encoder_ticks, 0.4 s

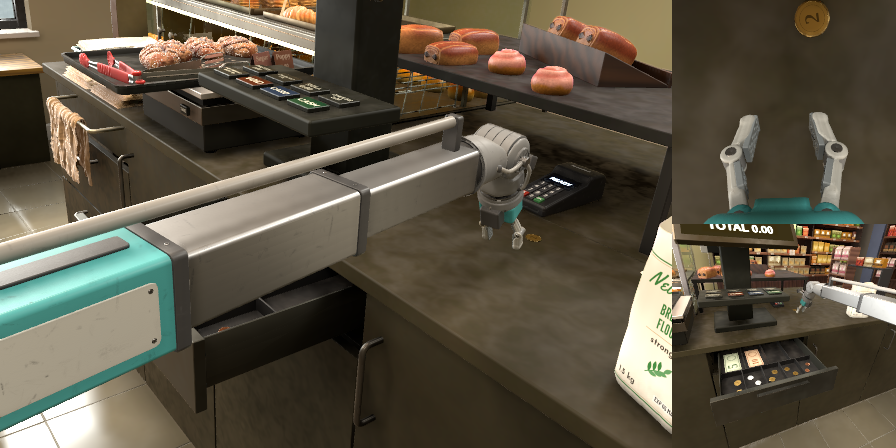R joints 73 217 214 4 -63 -9, 352 -952 1026, 20 -41 -89, -91 -42 -1, 40. Torso joints 700. Camera -363 -195 1499, 78 -47 -42, -49 -87 6
2881,217,214,2099,1327,1949,40,700

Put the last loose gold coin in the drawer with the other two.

2886,247,245,2081,1331,1984,40,699
